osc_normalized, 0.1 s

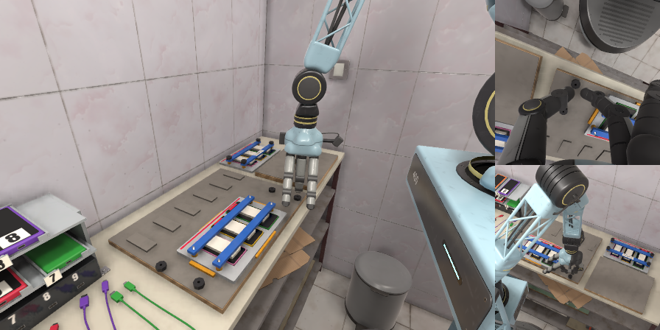R 403 -242 75, -1 0 -100, -17 99 0, 9, tips 0 -17 176, 30 123 158, 0 15 178, -30 125 157. Camera 309 418 447, 33 -84 -43, -93 -37 1

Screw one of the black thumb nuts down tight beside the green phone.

[-0.003, -0.002, -0.023, 0.000, 0.001, 0.170, 0.88, 0.000, 0.000, 0.000, 0.000, 0.000, 0.000, 0.000, 0.000, 0.000, 0.000, 0.000, 0.000]
